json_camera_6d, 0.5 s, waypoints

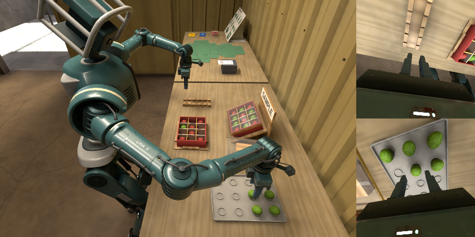R 284 257 757, 3 78 62, -9 62 -78, 48. L 47 -195 1216, 3 79 62, -9 62 -78, 20. Base. Camera 746, -4 -78 -62
{"right": {"position": [0.284, 0.257, 0.757], "rotation": [0.995, 0.033, -0.094, -0.094, 0.619, -0.780], "gripper": 0.048}, "left": {"position": [0.047, -0.195, 1.216], "rotation": [0.996, 0.027, -0.089, -0.086, 0.616, -0.783], "gripper": 0.020}, "base": [0.000, 0.000, 0.000]}

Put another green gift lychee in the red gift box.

{"right": {"position": [0.284, 0.278, 0.773], "rotation": [0.995, 0.040, -0.095, -0.099, 0.616, -0.782], "gripper": 0.048}, "left": {"position": [0.048, -0.195, 1.216], "rotation": [0.996, 0.039, -0.079, -0.086, 0.620, -0.780], "gripper": 0.020}, "base": [0.000, 0.000, 0.000]}
